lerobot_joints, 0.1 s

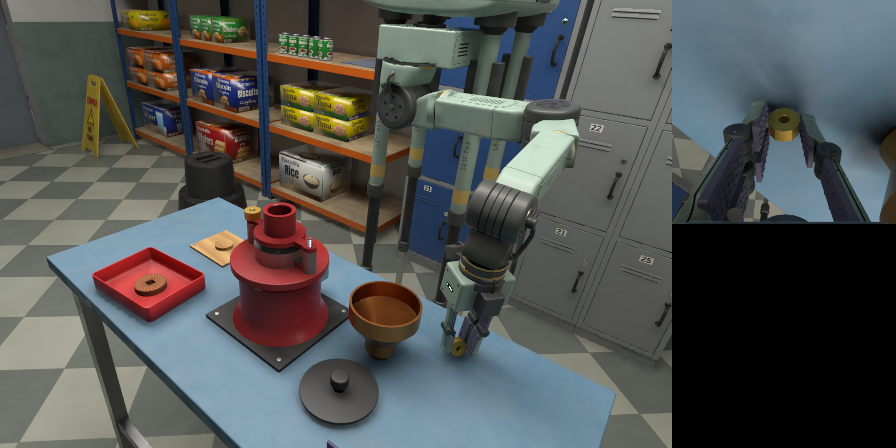R joints -84 95 97 84 80 88 129, 638 378 34, -7 -7 -100, 79 -62 -1, 27. Torso joints 607. Camera 1177 531 512, -70 -54 -47, -63 78 5
{"j1.pos": -84.3, "j2.pos": 95.2, "j3.pos": 96.9, "j4.pos": 83.8, "j5.pos": 80.1, "j6.pos": 87.7, "j7.pos": 129.5, "grip.pos": 22, "t1.pos": 607.0}

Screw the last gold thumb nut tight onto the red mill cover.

{"j1.pos": -89.0, "j2.pos": 96.8, "j3.pos": 97.0, "j4.pos": 94.6, "j5.pos": 87.0, "j6.pos": 80.5, "j7.pos": 122.8, "grip.pos": 0, "t1.pos": 607.0}
